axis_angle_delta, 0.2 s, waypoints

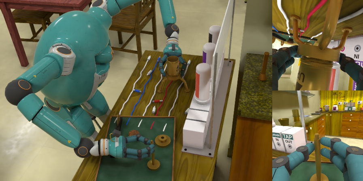R 562 -479 121, 91 40 -8, 40 -92 1, 9, tips 0 -14 146, 12 13 147, -12 12 147. L 497 21 84, 27 -85 -45, 92 37 -14, 71, tips 0 43 147, 12 -40 149, -12 -51 147. Base. Camera 901 -1252 1046, -34 71 -62, 93 37 -9

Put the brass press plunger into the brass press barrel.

right position: 0.0 0.0 0.0; gripper: 0.0; thumb: 0.0 1.0 -0.4; index: 0.0 -0.6 -0.2; middle: 0.0 -0.7 -0.3
left position: 0.0 0.0 0.0; gripper: 5.6; thumb: 0.0 -1.7 -0.2; index: 0.0 2.4 -0.4; middle: 0.0 0.0 0.0
base: 0.0 0.0 0.0
